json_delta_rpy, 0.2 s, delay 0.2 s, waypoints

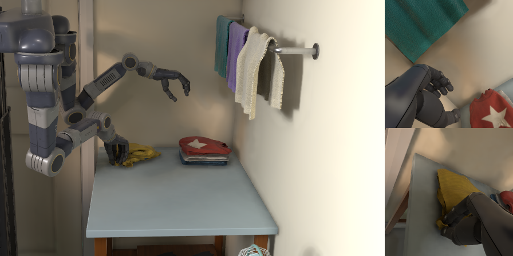R 274 264 17, 4 8 -100, 48 87 9, 0, tips 15 40 125, 21 54 126, 4 54 124, -12 48 122, -28 50 109. L 531 342 264, 47 0 -88, -88 0 -47, 35, tips 15 -22 124, 21 -72 125, 4 -72 125, -13 -73 122, -28 -74 109. Base. Camera 312 -1672 740, 13 95 -29, 99 -12 5

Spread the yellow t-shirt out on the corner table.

{"right": {"position": {"x": -0.2, "y": -2.0, "z": 4.0}, "rotation": {"roll": -0.3, "pitch": 0.1, "yaw": 0.0}, "thumb": {"thumb_x": 4.0, "thumb_y": 34.9, "thumb_z": -17.7}, "index": {"index_x": -2.2, "index_y": -20.5, "index_z": -9.0}, "middle": {"middle_x": 0.4, "middle_y": -6.4, "middle_z": -2.6}, "ring": {"ring_x": 0.4, "ring_y": 0.5, "ring_z": 0.1}, "little": {"little_x": 0.0, "little_y": 0.5, "little_z": 0.1}}, "left": {"position": {"x": 0.1, "y": 0.7, "z": 0.8}, "rotation": {"roll": -0.1, "pitch": 0.4, "yaw": 0.5}, "grip": 0.37, "thumb": {"thumb_x": 0.1, "thumb_y": 0.3, "thumb_z": 0.1}, "index": {"index_x": 0.0, "index_y": -0.2, "index_z": 0.0}, "middle": {"middle_x": 0.0, "middle_y": -0.2, "middle_z": 0.1}, "ring": {"ring_x": 0.0, "ring_y": 0.1, "ring_z": 0.0}, "little": {"little_x": 0.1, "little_y": 0.2, "little_z": 0.0}}, "base": {"forward": -0.5, "left": 0.3, "turn_left": 0.0}}
